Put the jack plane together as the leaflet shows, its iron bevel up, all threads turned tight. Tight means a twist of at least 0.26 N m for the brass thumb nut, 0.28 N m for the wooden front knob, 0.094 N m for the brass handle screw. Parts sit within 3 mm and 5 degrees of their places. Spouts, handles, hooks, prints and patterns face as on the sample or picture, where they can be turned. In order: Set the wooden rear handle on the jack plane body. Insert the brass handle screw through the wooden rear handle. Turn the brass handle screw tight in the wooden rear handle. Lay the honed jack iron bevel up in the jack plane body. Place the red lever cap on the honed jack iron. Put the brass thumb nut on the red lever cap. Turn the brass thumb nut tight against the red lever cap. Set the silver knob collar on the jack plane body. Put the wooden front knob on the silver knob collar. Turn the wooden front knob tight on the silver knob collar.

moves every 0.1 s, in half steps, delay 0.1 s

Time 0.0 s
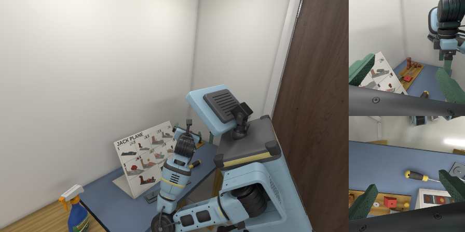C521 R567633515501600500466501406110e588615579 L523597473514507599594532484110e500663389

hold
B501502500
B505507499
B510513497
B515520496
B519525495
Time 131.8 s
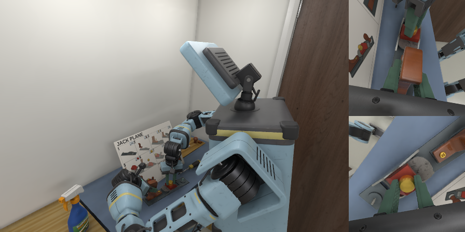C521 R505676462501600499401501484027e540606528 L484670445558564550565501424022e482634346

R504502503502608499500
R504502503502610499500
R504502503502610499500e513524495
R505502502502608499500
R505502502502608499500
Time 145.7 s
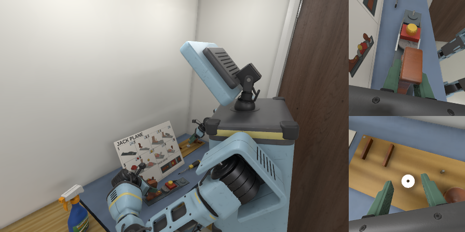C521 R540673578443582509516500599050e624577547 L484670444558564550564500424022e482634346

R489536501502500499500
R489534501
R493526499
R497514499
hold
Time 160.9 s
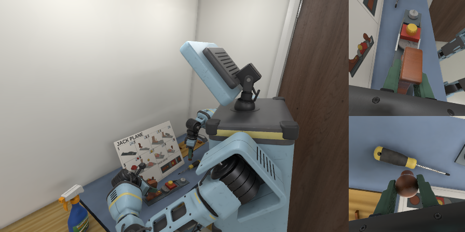C521 R536665512501600500472501404036e599593551 L484670445558564550564501424022e482634346

R468502399498476501500
R467504402500476500500
R468508408500478500500e402538468
R471512423500482500500
R478516448498490501500
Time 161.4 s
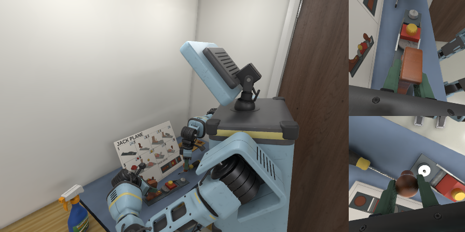C521 R527666485501600500494500400036e572606546 L484670445558564550564501424022e482634346

R488520472498496501500
R496514488
hold
hold
hold
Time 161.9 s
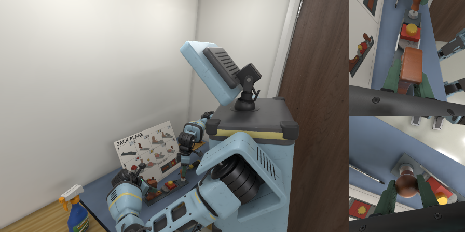C521 R523670477501600500499500400036e565611541 L484670445558564550564501424022e482634346

R503506501502500499500
R505514502504500500500
R504514500
R500510500
R498510501
R500510500
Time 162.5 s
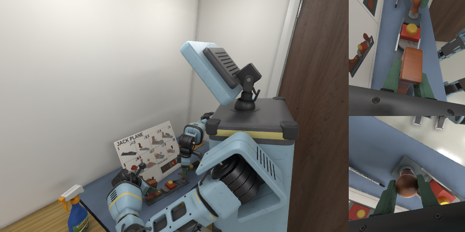C521 R524672478501600502499502400036e565612541 L484670445558564550564501424022e482634346

R500506500
hold
hold
R500502500500542500508
R500502500501586502500
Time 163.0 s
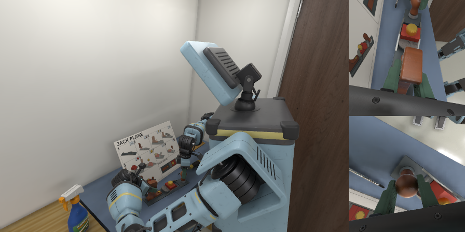C521 R524673478501600502495502400036e565612541 L484670445558564550565501424022e482634346

R500502500501600502500
R500502500501602502500
R500502500501604502500
R501502502501602502500
R501502502501602502500
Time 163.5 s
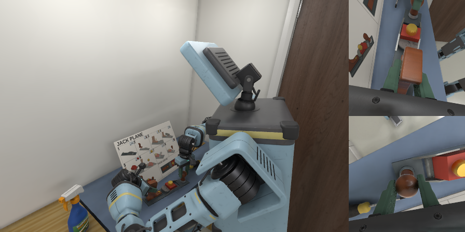C521 R524674477501600502416502446037e568618539 L484670445558564550565501424022e482634346

R501502502501604502500
R501502502501602502500
R501502502499602503500
R501502502500602504500
R501502502502602504500
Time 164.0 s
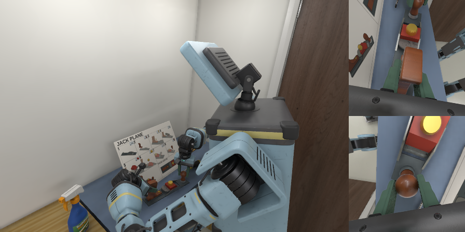C521 R523674478502600501408501539037e572625535 L484670445558564550565501424022e482634346

R503502501501602502500
R503502501501602502500
R503502501501602502500
R503502501501602502500
R503502501501602502500e508512489
